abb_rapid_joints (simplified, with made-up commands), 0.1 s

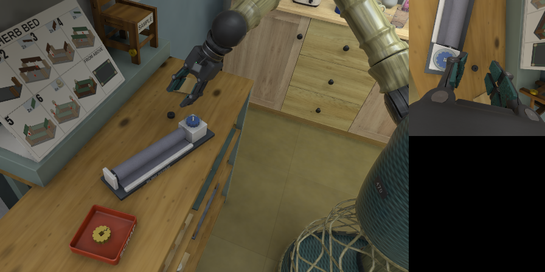R joints 140 49 49 117 93 60 13, 743 -232 136, 48 3 -88, 67 -65 35, 49. Torso joints 468. Camera 710 479 686, -4 -70 -71, -100 -1 8
MoveAbsJ [140.0,48.8,48.6,116.6,92.8,60.4,12.6], v10, fine, tool0;
g_MoveTo 48.8;
Set_torso [468.1];

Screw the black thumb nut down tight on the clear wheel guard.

MoveAbsJ [138.5,48.0,49.4,111.9,99.9,64.0,-8.4], v200, fine, tool0;
